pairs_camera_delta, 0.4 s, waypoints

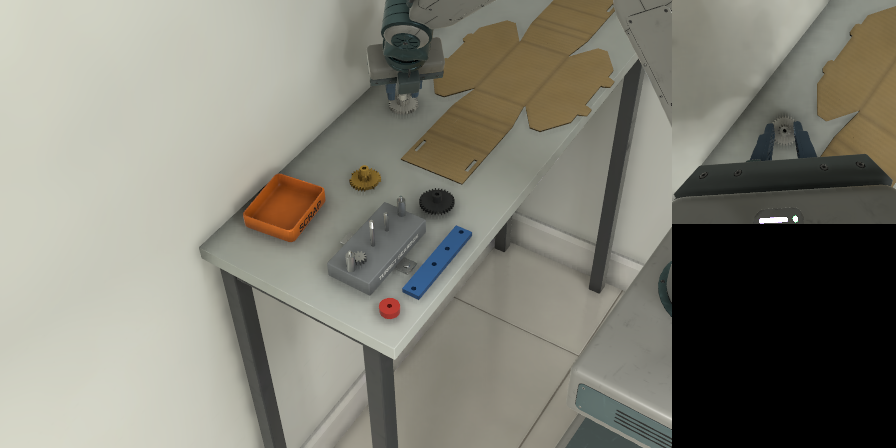R 107 -214 1509, 3 31 95, 99 -12 1, 27. Camera 961, -8 -70 -71

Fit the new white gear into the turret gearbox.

position x=+0 y=+0 z=+0 grip=-27
